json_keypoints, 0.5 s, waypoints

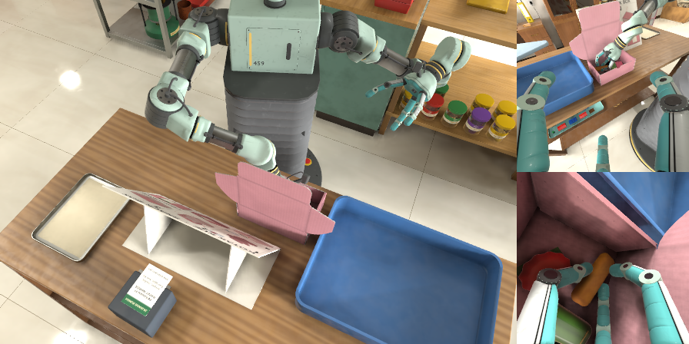R 576 79 31, 49 42 -77, 83 -49 27, 30, tips 0 -26 146, 17 10 145, -20 13 146. L 331 346 246, 58 -67 -46, -57 -74 37, 142, tips 0 82 147, 71 -41 147, -71 -41 147. Base. Camera 1125 11 1060, -57 -3 -82, -6 100 0
{"right": {"points": [517.7, 28.5, 123.1, 555.5, 90.9, 24.5, 597.4, 66.4, 37.9], "thumb": [0.0, -25.6, 146.0], "index": [17.2, 9.8, 144.9], "middle": [-20.1, 13.2, 146.3]}, "left": {"points": [262.1, 426.6, 302.0, 285.2, 286.1, 276.0, 377.1, 405.6, 216.6], "thumb": [0.0, 82.0, 146.6], "index": [71.1, -41.0, 146.5], "middle": [-71.1, -41.0, 146.5]}, "base": [0.0, 0.0, 0.000]}

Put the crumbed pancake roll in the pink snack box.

{"right": {"points": [515.6, 29.4, 169.8, 550.6, 93.6, 70.5, 598.4, 65.5, 85.8], "thumb": [0.0, -30.0, 145.6], "index": [20.3, 11.8, 144.9], "middle": [-23.9, 14.8, 145.7]}, "left": {"points": [274.4, 418.1, 299.8, 306.6, 289.3, 267.8, 380.4, 385.3, 220.3], "thumb": [0.0, 65.2, 146.9], "index": [52.4, -29.6, 147.0], "middle": [-52.4, -29.6, 147.0]}, "base": [0.1, -0.1, 0.000]}
